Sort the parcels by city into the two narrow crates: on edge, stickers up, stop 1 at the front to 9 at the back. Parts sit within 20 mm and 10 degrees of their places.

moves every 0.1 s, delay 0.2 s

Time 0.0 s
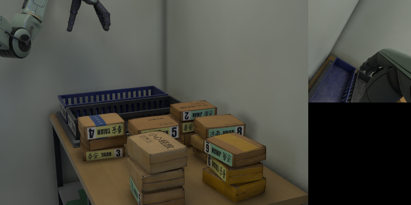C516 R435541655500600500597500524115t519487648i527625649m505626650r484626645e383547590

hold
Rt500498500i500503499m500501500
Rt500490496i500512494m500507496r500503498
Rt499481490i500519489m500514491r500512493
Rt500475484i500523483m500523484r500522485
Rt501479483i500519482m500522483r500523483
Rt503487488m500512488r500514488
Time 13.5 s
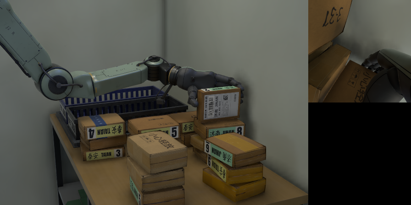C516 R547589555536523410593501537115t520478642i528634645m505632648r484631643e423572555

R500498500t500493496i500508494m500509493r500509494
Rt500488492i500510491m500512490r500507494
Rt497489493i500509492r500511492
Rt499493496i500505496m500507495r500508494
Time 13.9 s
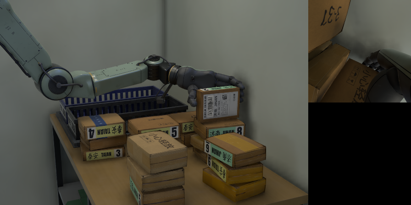C516 R547588555536523410593501537115t521472639i528641639m505640641r484638637e423572555

Rt499496498m500503498r500506496
R500499499
R500493500m500502499
R500486500501500501500
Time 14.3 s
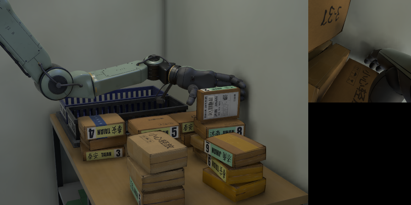C516 R547588555536523410593501537115t519466635i528646635m505645637r484646632e423572555

R500477499506500502500m500502498
R500471497512501504500
R499477497519501507500
R498486499526501509500m500501500
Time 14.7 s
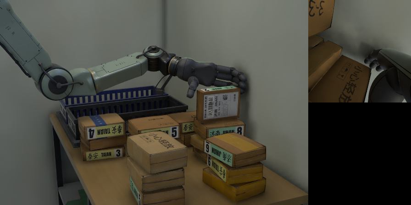C516 R547578555534536413593501537115t519466635i528646635m505647635r484646632e424571554

R496492504530502510500m500500501
R494494509531502510500m500499501
R492495515531501510500
R489497519531501511500
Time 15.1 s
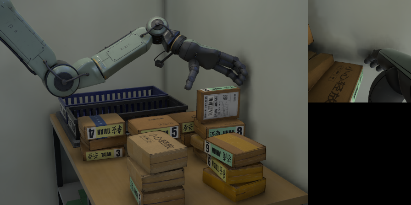C516 R544577558524575438593499536115t519465635i528646635m505647636r484646632e430568552

R488497522531501511500
R487499523531501510500
R486507525532501510500
R486517526531501511500
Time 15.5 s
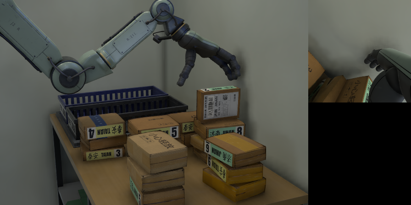C516 R539577568512596473594499535115t519465635i528646635m505646636r484646632e435566548

R487531523528501510500
R489543519524501508500
R492548512515501505500
R496546506507501502500
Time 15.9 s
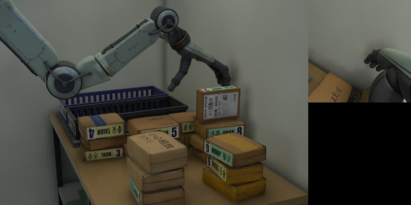C516 R532591581496599516594498534115t519465635i528646635m505646636r484646632e431570541

R498536502503501501500
R499523500
R500511499
hold
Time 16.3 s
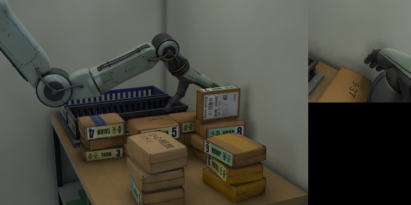C516 R531604582494598520594499534115t519465635i528646635m505646636r484646632e426573540

hold
hold
R500504501
R500508502t500499499i500501499m500501499r500502499
R499514503
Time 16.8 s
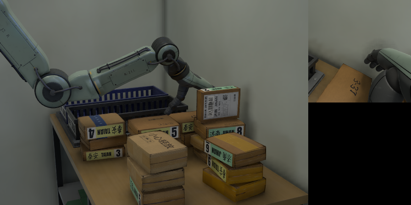C516 R531605582495598520594498534115t519465635i528646635m505646636r484646632e426573540

R498518503500500499500r500501499
R498516503
R499511502
hold
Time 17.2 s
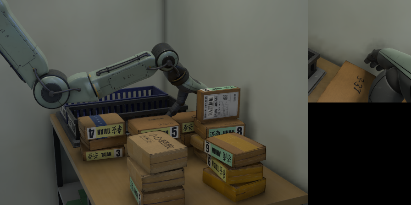C516 R530611583495598520594498534115t519464634i528647634m505647635r484648631e424575540

hold
Rt500501501i500499501m500498501r500498501
Rt500505503i500496504m500495504r500495504
R500500500
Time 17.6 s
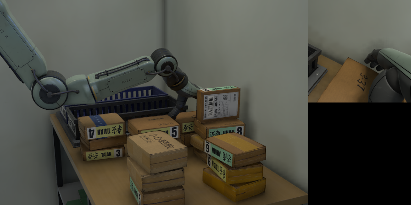C516 R530613584495598520594498534115t519465634i528646634m505646635r484647631e424575540

Ri500495504m500496504r500496504
Ri500494504m500495504r500496504
Ri500494504m500495504r500495504
Rt500497499i500495504m500495504r500494504
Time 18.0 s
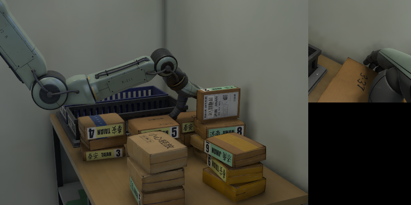C516 R530613584495598520594498534115t519469637i528640640m505640641r484641637e424575540

Rt500495497i500495503m500495503r500494504
Ri500500499m500495503r500495503
Rm500495503r500495503
Ri500502499m500495503r500495503
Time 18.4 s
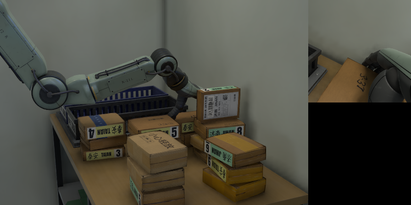C516 R530613584495598520594497534115t519465635i528636642m505635645r484635641e424575540

Ri500502499m500495503r500495503
Ri500502499m500495503r500495503
Rm500495502r500494502
Rm500499500r500494501
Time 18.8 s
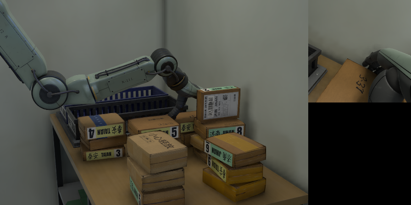C516 R530613584495598520594497534115t519464634i528639640m505629649r484628645e424575540

Rt500505503i499497501m500499500r500501499
Rt500510506i499494503m500497500r500504499
Rt500513507i500492503m500495500r500502499
Rm500494501r500498501
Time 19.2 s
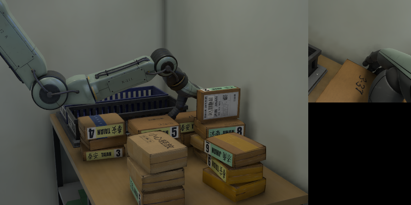C516 R530613584495598520594498534115t520467636i527637641m505628649r484628644e424575540

Rt500509504i500494503m500490502
Rt499508502i500494503m500486502r500496501
Rt498508502i500493504m500485502r500495501
Rt497508502i500493503m500485502
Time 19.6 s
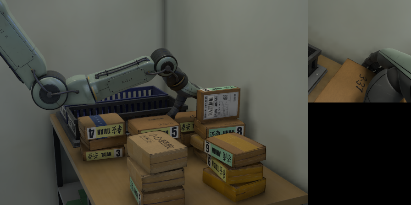C516 R530613584496598520594497534115t521476641i527630644m505628649r484628645e423575540

R500499500t496507502r500497501
R500494500
R500486500
R500473500t496506501m501486501r501497501
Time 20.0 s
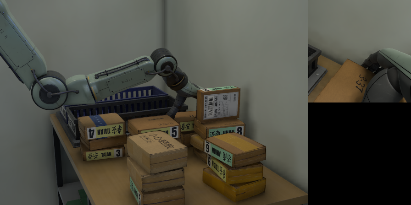C516 R530611584495598520594497534115t520476641i527630645m505627649r484627645e424575540

R499461500
R500455500
R500453500
R500452501r500496501
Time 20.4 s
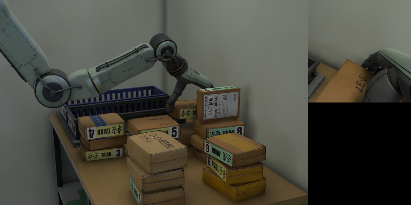C516 R530597584496598520594497533115t520476641i527630645m505627649r484627645e427573540

R500452501
R500452500
R500452497499500500500
R502453488494499499500
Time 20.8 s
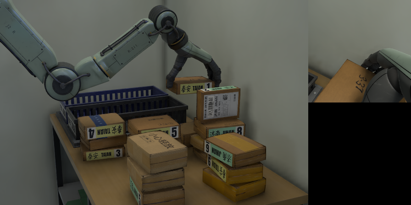C516 R530573584496598520594497533115t520476641i527630645m505627649r484627645e435567542

R505455477488497497500
R508462464481496494500m501485501r501495501
R510472452475495491500
R511485446472494489500
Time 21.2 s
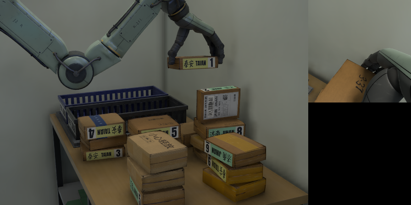C516 R533555570503600498592498538115t520476641i527629645m505627649r484627645e444559543

R511496445472494488500r500492502
R511501444472494488500
R511503443471494487500
R511504443472494486500
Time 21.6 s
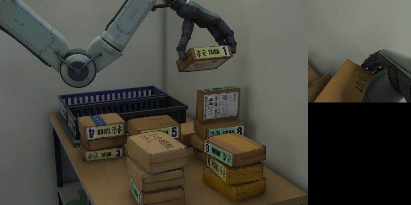C516 R540553544524588460588498547115t521476641i527629645m505627649r484626645e443561540

R510505444473494485500
R509510445474494485500
R509517448475494486500
R508526454479495487500
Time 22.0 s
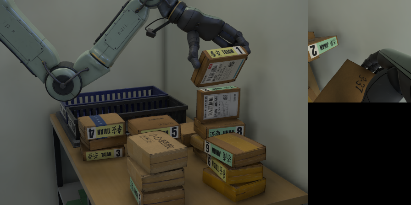C516 R545554522543564436584498555115t521476641i527629645m505626649r484626645e432570534

R507535461482496488500
R505540469486497491500
R503542481491498494500
R501540492
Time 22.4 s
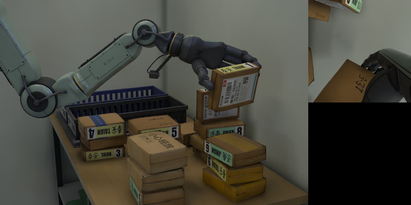C516 R550568503557535425580499560115t521476641i527629645m505626649r484626645e417579528

R500530498498499499500
R499517500
R499507501
hold
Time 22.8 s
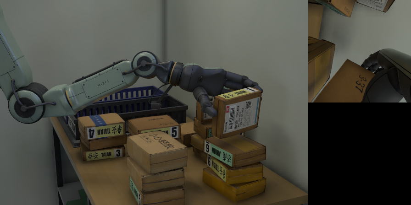C516 R550579502558532425579500561115t521476641i527629645m505626649r484626645e412581528

hold
R500499500500499500500
R500497500500497500500
R499497499500493500500
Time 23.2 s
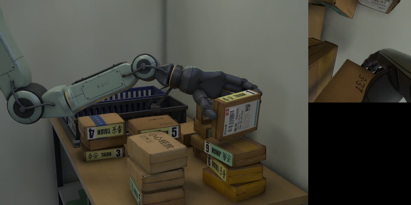C516 R550579502558532425579500562115t521476641i527629645m505626649r484626645e411581528

R497499498500488500500
R497499497500485501500
R498499497500485501500
R499499498500485500500
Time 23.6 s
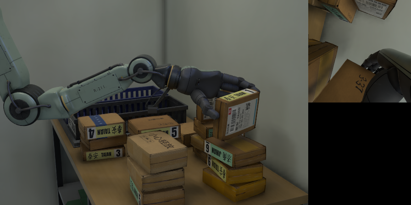C516 R550579502571533438565500576115t521476641i527629645m505626649r484626645e409582525

R499500498500485500500
R499499497500485500500
R498499497500483501500
R498500497500481501500
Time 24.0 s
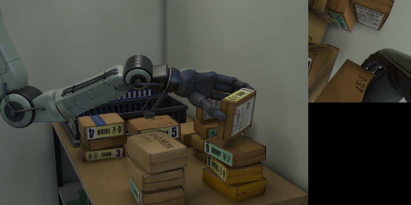C516 R550578502584533456546501589115t521476641i527629645m505626649r484626645e410581520

R499500496500479501500
R500500496499474501500
R500500495499470501500
R500500494500471501500
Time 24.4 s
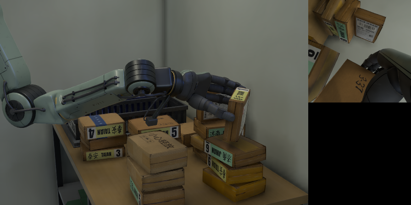C516 R549579502593533483517502599115t521476641i527629645m505626649r484626645e416577512

R500500495500474501500
R501500496499476501500
R501500497499478501500
R501501498499482502500
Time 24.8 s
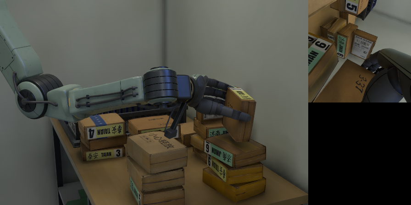C516 R549578501592532522476503597115t521476641i527629645m505626649r484626645e431566499

R500502498499490502500
R500502499500496501500
hold
hold
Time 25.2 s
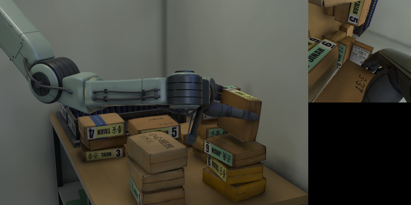C516 R549579501586533538459503591115t521476641i527629645m505626649r484626645e439556493

hold
R500502501
R500505501
R500508500499500500500
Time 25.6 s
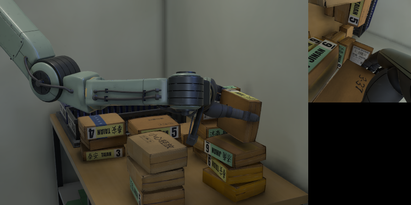C516 R549580501586534538459503591115t521476641i527629645m505626649r484626645e439556493

R500509500
R500508501
R500505500t500504502i500496501m501489501r501495501
Rt497502501i500499501m500496501r500498501
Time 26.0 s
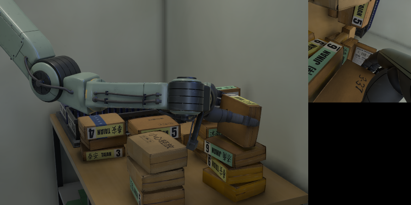C516 R550584501586534538459503591115t521476641i527629645m505626649r484626645e439556494

R499500499t500500499i500501500m500501500r500501500
R499500498t500500499i500501499
R498499498i500500499m500500499
R497498498t502499499i500500499m500500499r501500500
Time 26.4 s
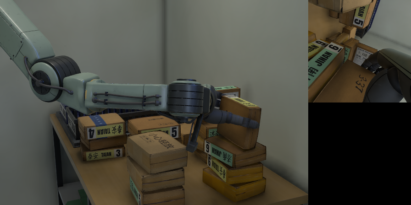C516 R549584501586534538459503591115t523475640i527632644m505629649r484628645e439556493

R497498498t498497498i500502498m500502498r500502499
R498498498t495493497i500508495m501507495r500504497
Rt495488494i500513491m501515488r500515489
Rt497490490i500514490m500517486r500517487
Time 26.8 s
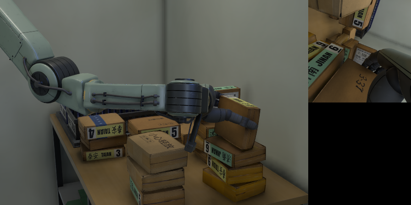C516 R548583500586534538459504591115t520469637i527637641m505634645r484632642e438557493

Rt500495493i500508494m500511491r500511492
Rt501501498i500503499m500504497r500506495
R500496501i500500501
R500489501
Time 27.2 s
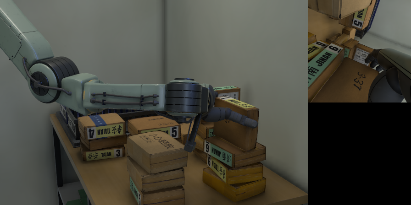C516 R548583500586534538459504591115t519461629i527648633m505648634r484646632e438557493

R500479501499501501500
R500467501499505502500
R500466502499511504500
R500476504499517505500
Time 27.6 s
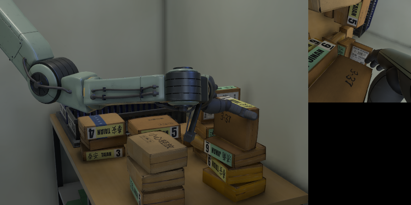C516 R548574500587536534462504592115t520463630i527648634m505648634r484648630e437558494

R500485505499520506500t500501502
R500491505499524507500t499500502
R501496505500528508500
R501498505501530509500t500500501
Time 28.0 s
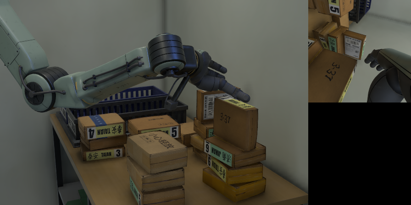C516 R549566500588547501497504600115t520463632i527647634m505648634r484648630e431566502

R502498505502530509500t500501501
R503499505503530508500
R503499504504530508500
R503498504505530508500
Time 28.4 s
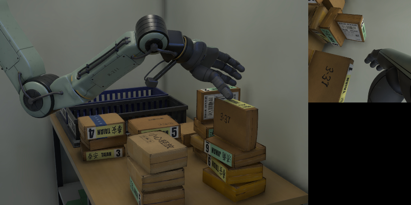C516 R549566501573559465542503591115t519464633i527647634m505648634r484648630e427572512

R504499504506530507500
R504499503507531506500
R505499502508531506500
R505499502509531506500
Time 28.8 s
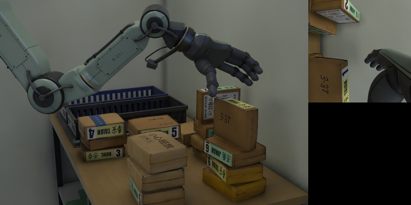C516 R549566501547569445575501566115t519464633i527647634m505648634r484648630e431570520

R505499501509531504500
R504500501509531503500
R504500501510530502500
R504499500510530501500
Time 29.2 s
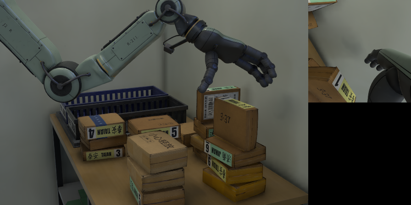C516 R550566501514579441597501524115t519464633i527647634m505648634r484648630e441563527

R504499498510531500500
R503499498510531498500
R502499499509530497500
R502499499509530496500
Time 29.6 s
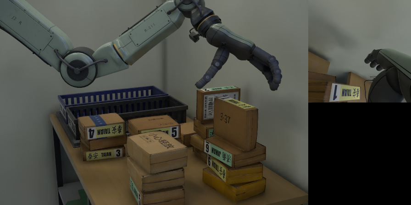C516 R550566501489588454597500477115t519464633i527647634m505648634r484648630e450554530

R502499498508530495500
R501499498507530494500
R501499498507530492500
R500502499506529492500
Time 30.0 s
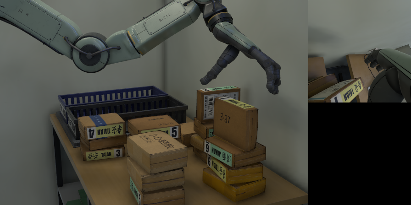C516 R550566501478594474576500435115t519464633i527647634m505648634r484648630e458544531

R500506499505529492500
R500510499503523493500
R500511499502515495500
R500509500501508497500
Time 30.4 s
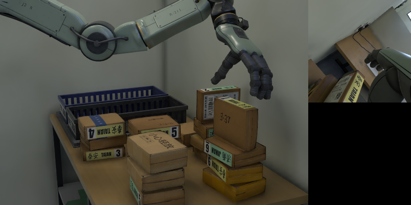C516 R551568501482598490543499410115t519464633i527647634m505648634r484648630e462538531

R500503500500503499500
hold
hold
R500500500
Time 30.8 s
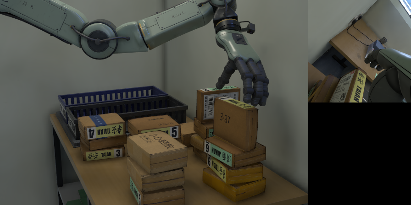C516 R551571501484598492535499407115t519464633i527647634m505648634r484648630e462537531

R499503499500499500500
R499506499500497500500
R498511499500495500500
R497514498501495499500
R498512498501496499500
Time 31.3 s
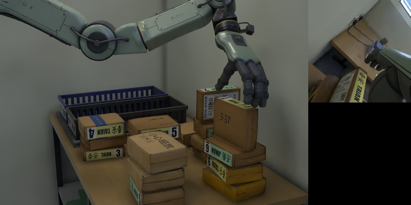C516 R550574501484598492540499408115t519464633i527647634m505648634r484648630e461540531

R499508498500497500500
R499504499500498500500
hold
hold
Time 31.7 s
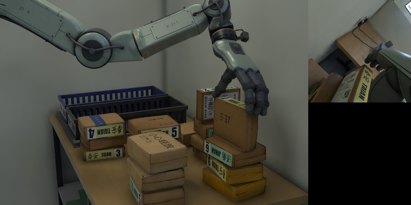C516 R550577500485598492544499410115t519464633i527647634m505648634r484648630e458544530

Rt500501501i500497502m500499501r500499501
Rt500505504i500494505m500496504r500496504
Rm500495504r500496504
Rt500504502i500494504m500495504r500495504
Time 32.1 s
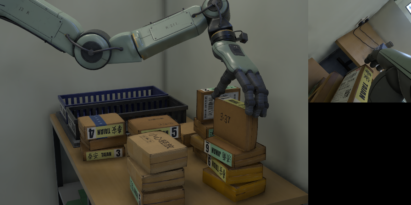C516 R550578500485599492544499410115t519465635i527645636m505647636r484647631e458544530

Ri500494504m500495504r500494504
Rt500501500i500494504m500496504r500495504
Rt500497499i500498502m500495504r500495504
Rt500495497i500501499m500495504r500495503
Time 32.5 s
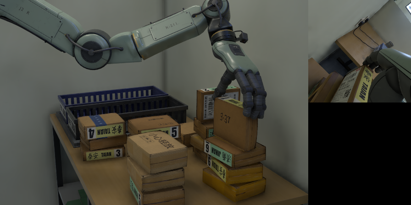C516 R550577500485599492544499410115t520470637i527638642m505640642r484640637e458544530

Rm500494504r500495504
Rm500494503r500495503
Rt500501500i500499500m500499500r500496503
Rt500504503i500497502m500499500
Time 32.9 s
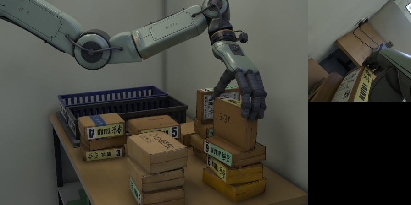C516 R550577500485599492544499410115t520464634i527639640m505634646r484633642e458544530

Rt500509505i500494503m500498500
Rt500513507i500492504m500495501
hold
Rt500511504i500490504m500492503r500498501
